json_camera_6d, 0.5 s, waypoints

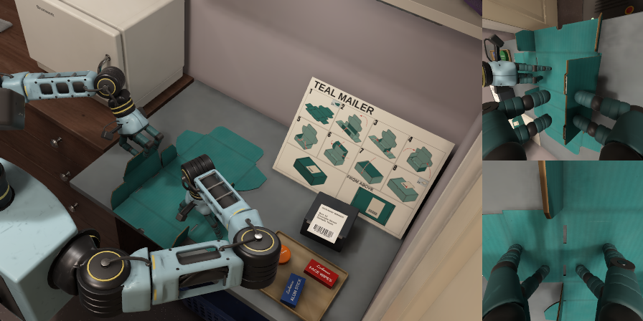R -101 153 1363, 0 57 82, -80 -49 34, 112, tips 19 -67 132, 19 66 132, -19 28 131, -19 -28 131. L -250 -14 1348, 35 82 44, -73 -5 68, 28, tips 18 22 110, 19 -22 109, -19 -22 109, -19 22 110. Base. Camera 1139, 9 -67 -74
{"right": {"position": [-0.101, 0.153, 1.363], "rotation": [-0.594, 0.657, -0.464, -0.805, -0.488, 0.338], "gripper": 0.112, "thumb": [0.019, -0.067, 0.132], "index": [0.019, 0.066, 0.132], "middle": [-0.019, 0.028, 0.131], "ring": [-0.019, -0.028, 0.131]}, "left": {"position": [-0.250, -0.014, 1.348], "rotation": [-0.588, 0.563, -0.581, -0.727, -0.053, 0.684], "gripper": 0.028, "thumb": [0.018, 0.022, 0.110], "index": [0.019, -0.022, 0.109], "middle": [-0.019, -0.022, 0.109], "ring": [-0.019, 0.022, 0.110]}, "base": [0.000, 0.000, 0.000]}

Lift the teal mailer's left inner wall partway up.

{"right": {"position": [-0.101, 0.162, 1.372], "rotation": [-0.594, 0.662, -0.457, -0.804, -0.488, 0.339], "gripper": 0.102, "thumb": [0.019, -0.062, 0.134], "index": [0.019, 0.062, 0.134], "middle": [-0.019, 0.028, 0.131], "ring": [-0.019, -0.029, 0.131]}, "left": {"position": [-0.238, -0.019, 1.336], "rotation": [-0.586, 0.566, -0.580, -0.737, -0.075, 0.672], "gripper": 0.034, "thumb": [0.019, 0.027, 0.111], "index": [0.019, -0.026, 0.110], "middle": [-0.019, -0.026, 0.110], "ring": [-0.019, 0.026, 0.110]}, "base": [0.000, 0.000, 0.000]}
